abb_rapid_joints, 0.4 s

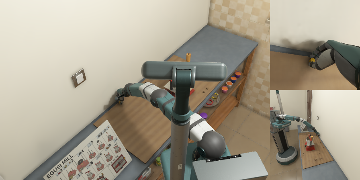R joints -26 86 41 16 16, 743 359 29, -4 17 -98, 97 23 0, 12, tips 15 30 125, 24 57 125, 7 58 125. Torso joints 739. Base. Camera -508 313 1378, 70 -3 -71, -13 -99 -8
MoveAbsJ [-26.0,85.6,40.7,15.6,16.3], vmax, fine, tool0;
g_MoveTo 12.1;
Set_thumb [15.2,30.1,124.6];
Set_index [24.4,56.8,125.2];
Set_middle [6.8,57.7,125.5];
Set_torso [738.7];
Set_base [0.0,0.0,0.0];

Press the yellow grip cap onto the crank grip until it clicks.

MoveAbsJ [-26.0,85.8,40.4,15.8,16.4], vmax, fine, tool0;
g_MoveTo 0.0;
Set_thumb [18.7,60.1,113.2];
Set_index [20.8,41.5,120.6];
Set_middle [5.7,46.9,120.1];
